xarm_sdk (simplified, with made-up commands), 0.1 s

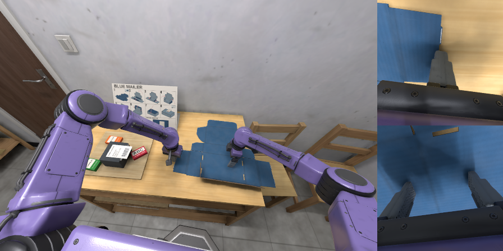R 553 -163 16, 0 8 -100, -100 0 0, 94. L 487 151 29, 2 -2 -100, 10 99 -2, 0. Base. Head 9 48. Camera 125 13 730, 66 10 -74, 16 -99 0
right.set_servo_cartesian([553.3, -163.0, 15.8, -179.9, 4.7, -89.7])
right.set_gripper_position(847)
left.set_servo_cartesian([486.6, 150.6, 28.6, -178.9, 1.4, 174.2])
left.set_gripper_position(0)
base.move(0.0, 0.0, 0.0)
head.move(9.0, 48.1)

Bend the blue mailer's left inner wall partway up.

right.set_servo_cartesian([552.0, -164.0, 4.6, -180.0, 5.1, -89.5])
right.set_gripper_position(850)
left.set_servo_cartesian([489.9, 163.9, 21.5, -180.2, 0.1, 180.2])
base.move(-0.2, 0.0, 0.0)
